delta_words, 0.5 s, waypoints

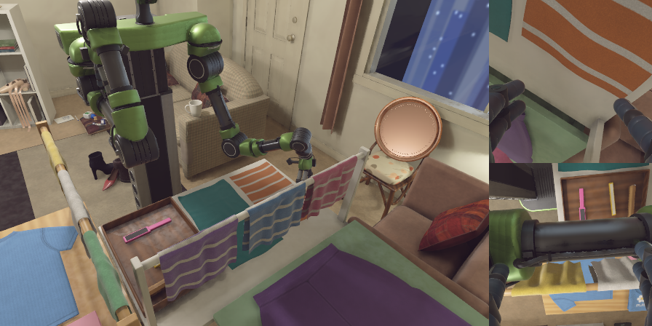R -404 405 897, 0 100 0, 61 0 -80, 126, tips 0 -75 146, 12 74 147, -12 74 147. L 307 871 1010, 7 92 -40, 51 31 80, 93, tips 0 55 146, 12 -55 147, -12 -55 147. Base. Camera 1004, 3 59 80, 100 -5 0

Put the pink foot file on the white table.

R right 0 L left 75 up 1 near 34 tipaway 3 cw 23 tipright 1 close 15t500489499i500509500m500509500 B500500500
